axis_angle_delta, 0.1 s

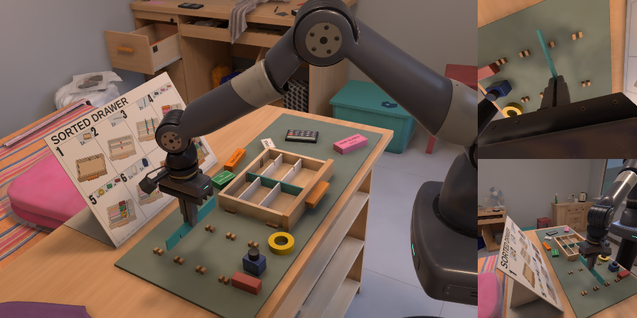R 642 75 89, 0 0 -100, 95 -30 0, 3. Base. Camera 284 801 741, 26 -81 -53, -96 -26 -7

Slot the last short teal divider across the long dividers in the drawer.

position: -0.9 -1.8 1.5; rotation: -0.01 0.01 -1.00 5.0; gripper: 0.0
base: 0.0 0.0 0.0
